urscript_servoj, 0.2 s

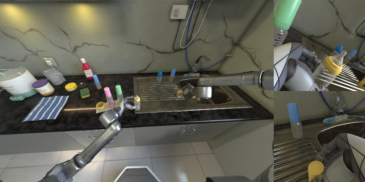R joints 78 73 -108 93 -152 26 -41, 690 -403 895, 35 43 -83, 78 -63 0, 32, tips 14 22 134, 25 71 136, 7 69 136, -11 44 71. L joints 7 21 -41 118 2 -34 95, 550 -16 935, 20 -92 -34, -98 -20 -3, 33, tips 14 -25 133, 27 -73 135, 8 -75 135, -11 -74 131. Torso joints 764. Camera 136 -4 1466, 71 -2 -70, -3 -100 0
servoj([1.3676, 1.2826, -1.8871, 1.6146, -2.6484, 0.4494, -0.7169]) # right
rq_move(177) # right
set_thumb([0.014, 0.022, 0.134]) # right
set_index([0.025, 0.071, 0.136]) # right
set_middle([0.007, 0.069, 0.136]) # right
set_ring([-0.011, 0.044, 0.071]) # right
servoj([0.1230, 0.3692, -0.7222, 2.0646, 0.0324, -0.5967, 1.6639]) # left
rq_move(174) # left
set_thumb([0.014, -0.025, 0.133]) # left
set_index([0.027, -0.073, 0.135]) # left
set_middle([0.008, -0.075, 0.135]) # left
set_ring([-0.011, -0.074, 0.131]) # left
set_torso([0.764])

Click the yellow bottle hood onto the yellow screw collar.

servoj([1.3765, 1.2886, -1.8870, 1.6324, -2.6425, 0.4622, -0.7202]) # right
rq_move(224) # right
set_thumb([0.017, 0.050, 0.127]) # right
set_index([0.023, 0.056, 0.131]) # right
set_middle([0.006, 0.060, 0.131]) # right
set_ring([-0.011, 0.044, 0.068]) # right
servoj([0.1217, 0.3683, -0.7221, 2.0624, 0.0316, -0.5932, 1.6628]) # left
rq_move(210) # left
set_thumb([0.009, -0.065, 0.118]) # left
set_index([0.023, -0.053, 0.128]) # left
set_middle([0.007, -0.064, 0.131]) # left
set_ring([-0.011, -0.068, 0.130]) # left
